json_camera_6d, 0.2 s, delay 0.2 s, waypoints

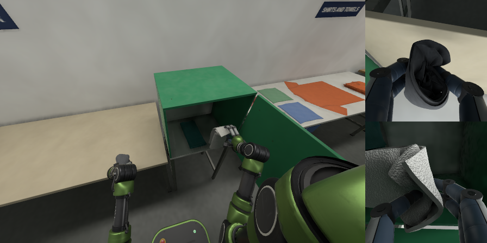R 267 48 734, -21 -62 75, -2 -77 -64, 8, tips 0 -11 143, 12 15 146, -12 15 146. L -344 270 732, -13 13 98, -95 25 -16, 14, tips 0 16 145, 12 -15 147, -12 -16 147. Base. Head -14 45. Camera 1631, 0 -71 -71
{"right": {"position": [0.267, 0.048, 0.734], "rotation": [-0.977, 0.152, -0.151, -0.020, -0.768, -0.640], "gripper": 0.008, "thumb": [0.000, -0.011, 0.143], "index": [0.012, 0.015, 0.146], "middle": [-0.012, 0.015, 0.146]}, "left": {"position": [-0.344, 0.270, 0.732], "rotation": [0.268, 0.959, -0.093, -0.954, 0.250, -0.165], "gripper": 0.014, "thumb": [0.000, 0.016, 0.145], "index": [0.012, -0.015, 0.147], "middle": [-0.012, -0.016, 0.147]}, "base": [0.000, 0.000, 0.000], "head": [-0.245, 0.785]}

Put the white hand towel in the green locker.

{"right": {"position": [0.267, 0.047, 0.734], "rotation": [-0.977, 0.151, -0.151, -0.020, -0.768, -0.641], "gripper": 0.000, "thumb": [0.000, -0.001, 0.139], "index": [0.012, 0.005, 0.142], "middle": [-0.012, 0.004, 0.142]}, "left": {"position": [-0.344, 0.269, 0.732], "rotation": [0.258, 0.961, -0.094, -0.956, 0.241, -0.165], "gripper": 0.000, "thumb": [0.000, 0.012, 0.144], "index": [0.012, -0.012, 0.145], "middle": [-0.012, -0.013, 0.146]}, "base": [0.004, -0.017, -0.002], "head": [-0.245, 0.786]}
